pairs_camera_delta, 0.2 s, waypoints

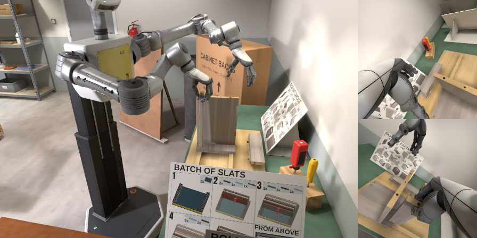R 104 -101 1183, -1 87 50, 97 12 -20, 9, tips 17 39 133, 25 64 136, 7 66 135, -11 57 131. L 292 -196 1251, -12 84 53, -75 -42 51, 104, tips 9 10 133, 25 -112 134, 7 -113 135, -11 -114 132. Base. Camera 1509, -3 -89 -45

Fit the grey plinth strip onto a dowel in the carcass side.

R: position x=+3 y=-5 z=+14 rotation rx=+0.0 ry=+0.0 rz=-0.1 grip=-9 thumb thumb_x=+4 thumb_y=+44 thumb_z=-25 index index_x=-6 index_y=-36 index_z=-21 middle middle_x=-2 middle_y=-20 middle_z=-11 ring ring_x=+0 ring_y=-1 ring_z=+0 | L: position x=+0 y=+0 z=+0 thumb thumb_x=+0 thumb_y=+0 thumb_z=+0 ring ring_x=+0 ring_y=+0 ring_z=+0 | base forward=+0 left=+0 turn_left=+0.0
